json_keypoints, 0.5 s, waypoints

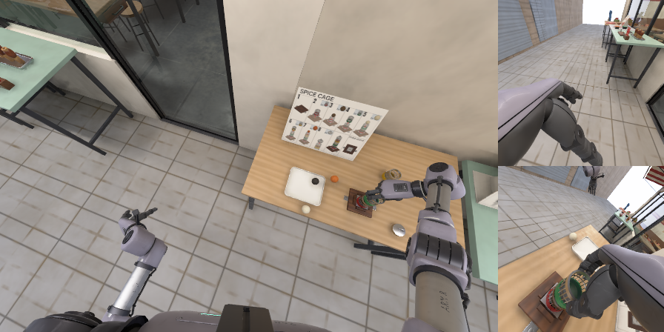R 412 -554 133, 0 0 -100, 4 100 0, 51, tips 16 11 124, 23 77 125, 5 77 125, -12 43 55, -28 40 51. L 258 476 138, 57 6 -82, 24 -97 10, 96, tips 15 12 123, 26 -105 124, 5 -106 125, -16 -106 122, -40 -102 103. Base. Camera 216 5 903, 36 3 -93, 9 -100 0
{"right": {"points": [411.4, -554.0, 253.5, 410.5, -589.3, 133.4, 413.2, -518.4, 133.5], "thumb": [15.5, 11.2, 124.4], "index": [23.2, 77.5, 125.5], "middle": [5.0, 76.9, 125.3], "ring": [-11.8, 42.7, 55.3], "little": [-27.7, 40.0, 51.0]}, "left": {"points": [189.3, 468.5, 236.5, 271.8, 419.5, 144.0, 244.5, 531.7, 132.9], "thumb": [15.0, 12.0, 123.1], "index": [25.9, -105.4, 124.4], "middle": [5.0, -106.2, 125.3], "ring": [-16.1, -106.4, 121.7], "little": [-39.7, -102.0, 103.2]}, "base": [0.0, 0.0, 0.000]}

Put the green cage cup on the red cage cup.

{"right": {"points": [411.3, -554.4, 250.9, 391.6, -575.0, 131.0, 430.6, -534.8, 130.8], "thumb": [16.1, 28.5, 122.2], "index": [22.3, 67.3, 124.2], "middle": [5.0, 68.0, 123.6], "ring": [-11.6, 42.3, 55.6], "little": [-27.5, 40.1, 50.9]}, "left": {"points": [189.3, 469.0, 236.9, 271.8, 419.9, 144.4, 244.5, 532.1, 133.3]}, "base": [0.1, -0.1, 0.000]}
